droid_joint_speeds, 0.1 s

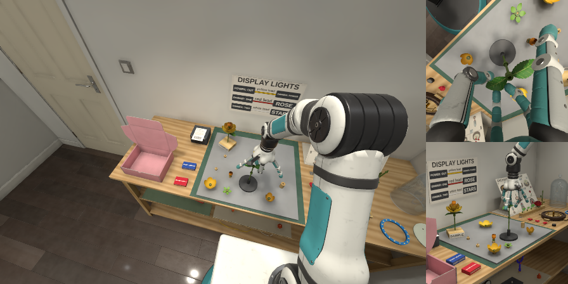R joints -11 30 111 0 38 11, 547 94 201, 0 0 -100, 100 -1 0, 30, tips 0 -23 146, 103 -33 137, 13 19 147, -14 18 147, -102 -33 138. Torso joints 793. Base. Camera 19 206 937, 64 16 -75, 24 -97 0

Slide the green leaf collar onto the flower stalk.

[0.00, 0.08, -0.01, 0.00, -0.07, 0.00, 0.90, 0.000, 0.000, 0.000, 0.000, 0.000, 0.000, 0.000, 0.000, 0.000, 0.000, 0.000, 0.000, 0.000, 0.000, 0.000, -0.001, 0.000, 0.000, 0.00]
